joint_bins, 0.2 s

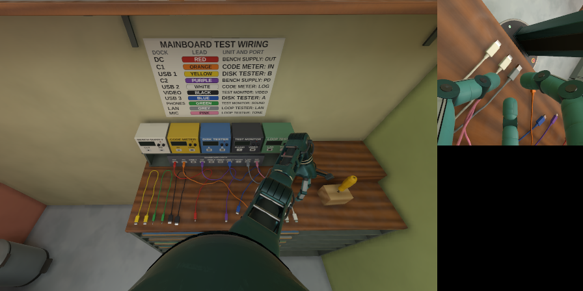R joints 33 47 47 -33 -92 -157, 415 -326 115, -57 14 -81, -26 90 34, 28, tips 0 -22 152, 19 11 152, -20 11 152. Torso joints 766. Base. Head 0 50. Camera 107 0 807, 64 0 -77, 0 -100 0

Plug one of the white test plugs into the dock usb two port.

121 123 115 108 135 109 49 128 128 128 128 128 128 128 128 128 128 128 128 128 128 128
